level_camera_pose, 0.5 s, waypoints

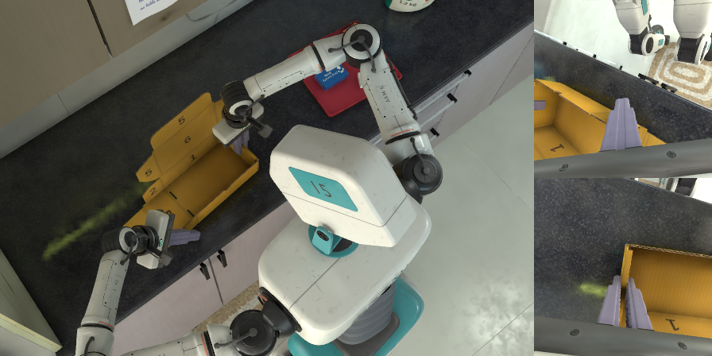R -76 1568 749, 0 100 0, -72 0 -69, 9. L -190 1581 514, 52 79 32, -24 50 -83, 0. Base. Camera 1619, 0 92 39, 100 0 0
R481892437500600500428500431009 L452895378552579532476550417000 B500500500

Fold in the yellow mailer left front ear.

R481894438500600500428500431000 L443895390542580543464558427002
